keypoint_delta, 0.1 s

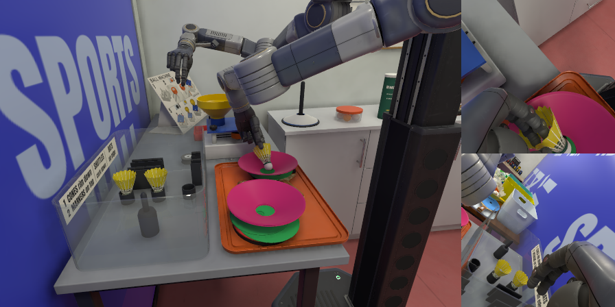R -172 142 955, -13 91 -40, -5 -41 -91, 18, tips 15 31 125, 24 64 126, 6 64 126, -9 40 66, -22 39 60. L 88 339 820, 29 78 -56, -17 -54 -83, 6, tips 15 -35 124, 24 -56 126, 6 -57 126, -10 -40 66, -22 -39 60. Base. Camera 435, -1 40 91, 100 3 0

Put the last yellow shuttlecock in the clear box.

R500500500500502504500498496t500500500m500500500r500500500l500500500 L500500500500503504499497495t500496500i500506500m500505500r500499500l500500500
